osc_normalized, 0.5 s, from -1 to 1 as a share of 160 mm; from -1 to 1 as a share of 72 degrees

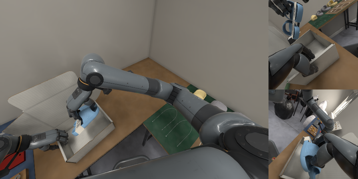R 356 150 1087, 0 1 -100, -43 90 0, 24, tips 17 26 123, 25 66 124, 6 67 123, -15 73 120. L 303 338 909, -5 -6 -100, -43 90 -3, 17, tips 17 -30 123, 25 -64 125, 6 -63 124, -14 -61 121. Base. Head -12 50. Camera 126 -16 1477, 63 -13 -77, -21 -98 0

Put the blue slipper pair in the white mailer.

[0.000, 0.000, 0.000, 0.000, 0.000, 0.000, 0.80, 0.000, 0.000, 0.000, 0.000, 0.000, 0.000, 0.000, 0.000, 0.000, 0.000, 0.000, 0.000, 0.002, 0.001, 0.005, 0.000, 0.000, 0.007, 0.34, 0.000, 0.021, 0.000, -0.001, -0.023, 0.000, 0.000, -0.024, 0.000, -0.001, -0.034, 0.000, 0.000, 0.000, 0.000, 0.000, 0.000]
